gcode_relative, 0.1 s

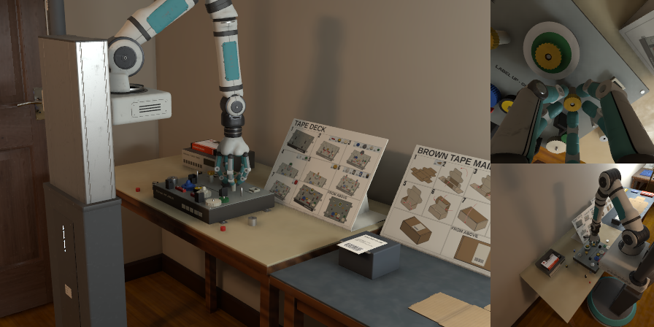R 391 -116 891, 0 0 -100, -21 -98 0, 30, tips 0 -23 147, 22 -8 147, 14 18 146, -13 19 147, -22 -7 146. Base. Camera -816 -1682 1484, 60 75 -26, 78 -63 0

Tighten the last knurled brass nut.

G91 G1 X0.0 Y0.0 Z0.0 A0.0 B0.0 C0.0 S29.3
M100 (ring) 0.1 -0.9 0.1
